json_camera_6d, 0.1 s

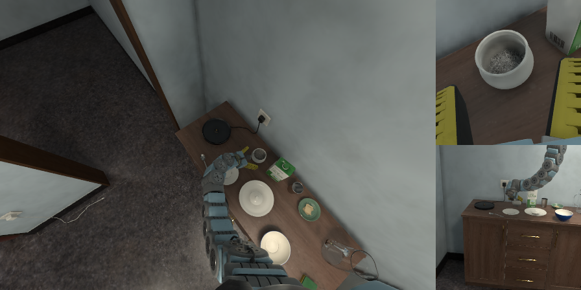R 199 74 997, 75 -6 66, 37 86 -34, 92. Base. Camera 1039, 0 -36 -93
{"arm": {"position": [0.199, 0.074, 0.997], "rotation": [0.548, -0.500, -0.671, 0.367, 0.864, -0.344], "gripper": 0.092}, "base": [0.000, 0.000, 0.000]}

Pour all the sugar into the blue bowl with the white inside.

{"arm": {"position": [0.199, 0.070, 1.000], "rotation": [0.537, -0.491, -0.686, 0.364, 0.869, -0.336], "gripper": 0.092}, "base": [0.000, 0.000, 0.000]}
